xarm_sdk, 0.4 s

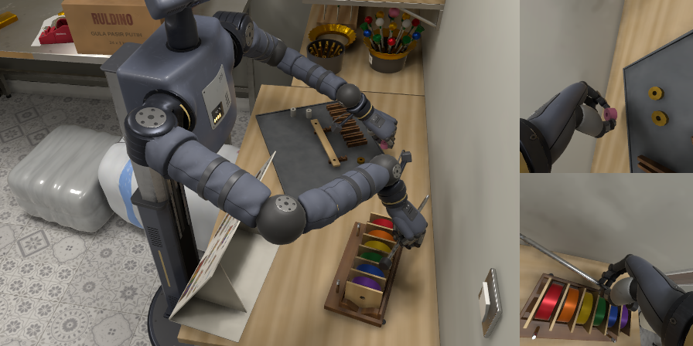R 616 -61 160, -17 5 -98, 95 -27 -18, 5, tips 15 37 124, 24 57 125, 6 57 125, -10 43 56, -22 42 51. L 511 382 80, 19 43 -88, -91 41 1, 11, tips 16 -28 124, 16 -64 125, 6 -45 63, -10 -43 56, -22 -42 51. Base. Camera 595 -914 1170, -27 67 -69, 94 33 -4
right.set_servo_cartesian([616.0, -60.9, 160.0, -169.6, 0.2, 74.3])
right.set_gripper_position(46)
right.move_thumb(15.0, 37.1, 124.3)
right.move_index(23.6, 57.3, 125.2)
right.move_middle(6.2, 57.5, 125.1)
right.move_ring(-10.0, 43.3, 55.8)
right.move_little(-21.9, 41.8, 50.7)
left.set_servo_cartesian([510.5, 382.2, 79.8, 179.5, 27.8, -114.6])
left.set_gripper_position(97)
left.move_thumb(15.8, -28.4, 124.2)
left.move_index(15.7, -64.0, 125.4)
left.move_middle(6.3, -44.8, 62.9)
left.move_ring(-10.2, -43.1, 55.7)
left.move_little(-22.1, -42.1, 50.5)
base.move(0.0, 0.0, 0.0)

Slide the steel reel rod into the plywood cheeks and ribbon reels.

right.set_servo_cartesian([610.8, -60.8, 164.5, -170.0, 0.0, 74.3])
right.set_gripper_position(0)
right.move_thumb(15.6, 50.1, 119.6)
right.move_index(22.9, 51.3, 123.2)
right.move_middle(6.2, 51.5, 123.0)
right.move_ring(-10.4, 42.7, 56.0)
right.move_little(-21.2, 41.0, 51.3)
left.set_servo_cartesian([505.2, 381.9, 83.1, 180.0, 28.0, -114.4])
left.set_gripper_position(0)
left.move_thumb(16.8, -41.8, 120.6)
left.move_index(17.6, -49.9, 121.2)
left.move_ring(-10.5, -42.5, 56.0)
left.move_little(-21.3, -41.3, 51.2)
base.move(-0.5, 0.0, 0.0)
